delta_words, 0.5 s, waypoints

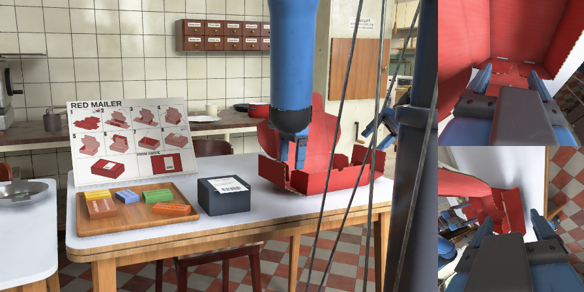R 543 287 1357, -68 73 -7, 69 67 29, 82. L 229 318 1206, -2 100 4, 38 4 -92, 80. Base. Camera 1165, 0 22 98, 100 0 0

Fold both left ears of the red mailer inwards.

R left 1 down 2 away 3 tipaway 0 L down 18 near 4 tipnear 2 tipright 1 close 18 B500500500
